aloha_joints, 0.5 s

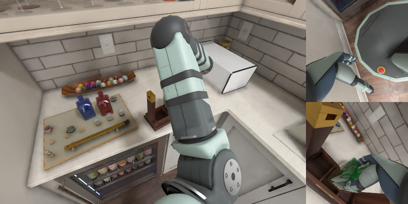R joints 135 20 -72 111 -57 7 -24, 358 -554 1069, -1 -2 -100, 94 -34 0, 66, tips 12 2 105, 17 80 105, 3 80 105, -11 81 102. L joints 15 -2 -2 34 1 18 3, 27 188 481, -61 0 -79, -79 0 61, 81, tips 13 10 103, 18 -89 104, 3 -89 105, -11 -90 102. Torso joints 828. Base. Head -52 45. Camera 101 -67 1563, 43 -55 -71, -79 -61 0
[0.268, -0.032, -0.029, 0.587, 0.025, 0.313, 0.045, 1.00, 0.013, 0.010, 0.103, 0.018, -0.089, 0.104, 0.003, -0.089, 0.105, -0.011, -0.090, 0.102, 2.357, 0.355, -1.254, 1.937, -0.989, 0.122, -0.427, 0.82, 0.012, 0.002, 0.105, 0.017, 0.080, 0.105, 0.003, 0.080, 0.105, -0.011, 0.081, 0.102, 0.828, 0.000, 0.000, 0.000, -0.910, 0.792]

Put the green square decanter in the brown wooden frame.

[0.266, -0.032, -0.030, 0.583, 0.024, 0.311, 0.045, 1.00, 0.013, 0.010, 0.103, 0.018, -0.089, 0.104, 0.003, -0.089, 0.105, -0.011, -0.090, 0.102, 2.334, 0.385, -1.235, 1.969, -0.988, 0.168, -0.477, 0.63, 0.014, 0.040, 0.098, 0.017, 0.056, 0.105, 0.003, 0.068, 0.104, -0.011, 0.074, 0.103, 0.828, 0.000, 0.000, 0.000, -0.910, 0.792]
